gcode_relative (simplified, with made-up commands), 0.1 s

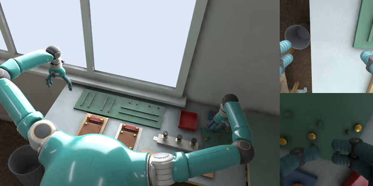R 526 -493 58, -1 0 -100, -51 86 1, 14, tips 0 -17 130, 12 15 130, -12 15 131. L 527 405 130, 0 1 -100, -1 -100 -1, 106, tips 0 62 145, 12 -61 147, -12 -61 147. Base. Camera -392 -209 1158, 69 12 -71, 23 -97 7

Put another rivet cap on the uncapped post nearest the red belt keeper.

T1 G91 G1 X4.8 Y-5.0 Z-1.2 A-0.1 B-0.1 C3.7 S14.4
T2 G91 G1 X0.0 Y0.0 Z0.0 A0.0 B0.0 C0.0 S106.2
